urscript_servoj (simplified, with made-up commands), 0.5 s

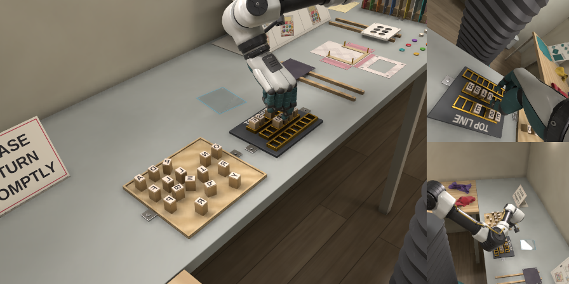R joints -2 50 87 85 -98 -108, 283 -428 61, 0 0 -100, -30 95 0, 14, tips 15 26 124, 15 67 126, 6 43 69, -10 40 62, -22 40 56. Torso joints 456. Base. Camera 737 274 604, -31 -74 -60, -91 41 -3
servoj([-0.0355, 0.8675, 1.5207, 1.4760, -1.7159, -1.8915])
rq_move(218)
set_thumb([0.015, 0.026, 0.124])
set_index([0.015, 0.067, 0.126])
set_middle([0.006, 0.043, 0.069])
set_ring([-0.010, 0.040, 0.062])
set_little([-0.022, 0.040, 0.056])
set_torso([0.456])
set_base([0.000, 0.000, 0.0000])

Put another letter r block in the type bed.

servoj([-0.2061, 0.9728, 1.6672, 1.5748, -1.1629, -1.2705])
set_middle([0.006, 0.043, 0.073])
set_ring([-0.010, 0.041, 0.066])
set_little([-0.022, 0.040, 0.058])
set_base([0.000, 0.000, 0.0005])
